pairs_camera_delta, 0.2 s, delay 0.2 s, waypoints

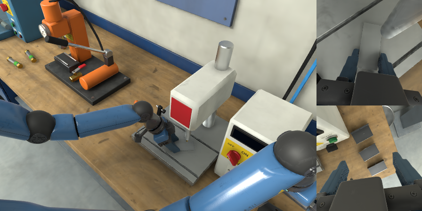R 306 216 569, 32 61 73, 57 49 -66, 94. L 66 153 955, 54 59 60, 4 70 -72, 43. Camera 824, 1 -72 -70

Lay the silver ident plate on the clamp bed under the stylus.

R: position x=+0 y=+1 z=-1 | L: position x=+5 y=+0 z=+1 rotation rx=+0.1 ry=+0.0 rz=+0.0 grip=+15
